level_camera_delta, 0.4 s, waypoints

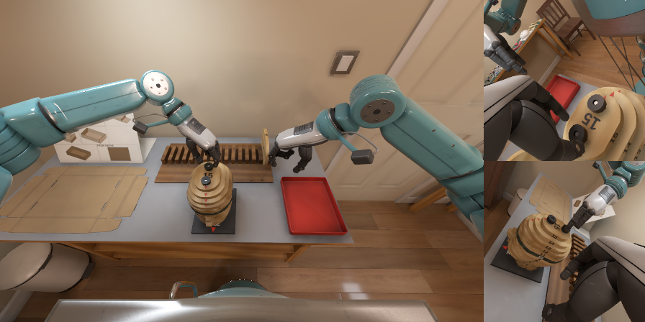R 115 330 274, 0 100 0, -94 0 35, 27, tips 15 18 124, 15 76 126, 6 44 74. L -104 366 318, 0 100 -1, -93 1 37, 21, tips 15 -22 124, 15 -72 125, 7 -43 74. Base. Head 0 49. Camera 622, 0 75 66, 100 0 0

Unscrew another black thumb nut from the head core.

R500500500500500500501t500500500i500500500m500500499 L499518501500507501500t500500500i500500500m500500500 B500500500
